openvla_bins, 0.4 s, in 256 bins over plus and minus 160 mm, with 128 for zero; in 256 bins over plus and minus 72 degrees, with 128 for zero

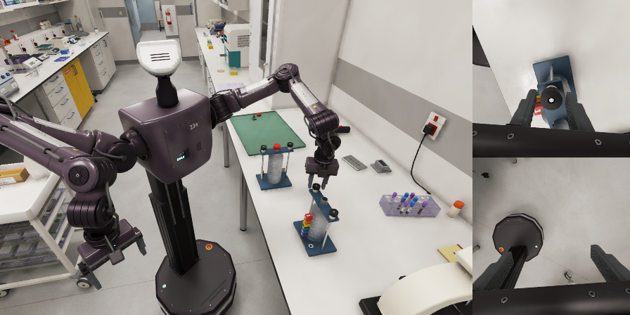R -294 276 620, 1 81 59, -68 44 -59, 110. L 317 109 959, 1 81 59, 99 8 -11, 40. Base. Camera 901, -1 -81 -59

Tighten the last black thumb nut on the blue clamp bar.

128 128 128 128 128 128 255 128 128 128 127 63 81 94 128 128 128
